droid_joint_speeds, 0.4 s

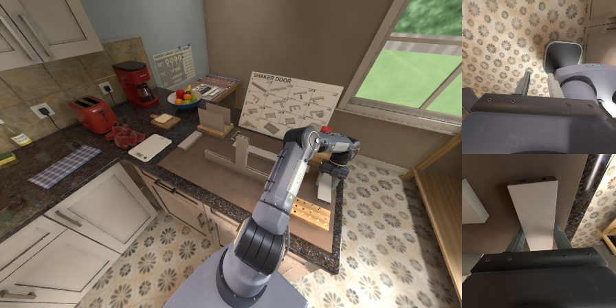R joints 73 47 -48 57 29 85 -39, -7 -700 940, -10 33 -94, -95 -31 -1, 57. L joints -9 -31 -15 127 -28 82 0, 200 328 1126, 0 0 -100, 0 -100 0, 36. Torso joints 576. Base. Head -46 45. Camera 27 -60 1593, 49 -51 -70, -72 -69 0

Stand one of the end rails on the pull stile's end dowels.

[-0.04, -0.19, -0.04, 0.00, -0.09, 0.14, 0.00, 0.57, 0.00, 0.00, 0.00, 0.00, 0.00, 0.00, 0.00, 0.67, 0.000, 0.000, 0.000, 0.000, 0.00, 0.00]
